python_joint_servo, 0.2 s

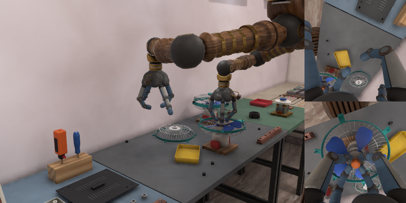R joints 31 69 -105 122 65 -89 66, 461 -1 175, -1 0 -100, 88 48 -1, 33, tips 0 -26 179, 27 0 179, 0 27 179, -27 0 179. L joints 75 83 -94 115 82 -90 -73, 578 422 298, 0 -1 -100, 40 92 -1, 46, tips 0 33 163, 146 0 157, 0 -33 163, -144 0 160. Torso joints 475. Base. Camera -298 1415 653, 65 -72 -24, -74 -67 0
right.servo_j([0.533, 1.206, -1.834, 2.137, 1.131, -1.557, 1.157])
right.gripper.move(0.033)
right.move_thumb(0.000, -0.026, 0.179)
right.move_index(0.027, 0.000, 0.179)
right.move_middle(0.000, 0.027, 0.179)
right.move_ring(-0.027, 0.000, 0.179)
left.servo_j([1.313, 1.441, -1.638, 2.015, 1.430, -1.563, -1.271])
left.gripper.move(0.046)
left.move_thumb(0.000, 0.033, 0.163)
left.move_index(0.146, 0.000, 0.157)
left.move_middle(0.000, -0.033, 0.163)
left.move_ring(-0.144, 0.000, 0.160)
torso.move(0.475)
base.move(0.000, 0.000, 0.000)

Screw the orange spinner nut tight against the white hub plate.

right.servo_j([0.533, 1.206, -1.834, 2.137, 1.131, -1.557, 1.156])
right.gripper.move(0.025)
right.move_thumb(0.000, -0.021, 0.179)
right.move_index(0.023, 0.000, 0.179)
right.move_middle(0.000, 0.022, 0.179)
right.move_ring(-0.022, 0.000, 0.179)
left.move_index(0.145, 0.000, 0.158)
left.move_ring(-0.147, 0.000, 0.157)
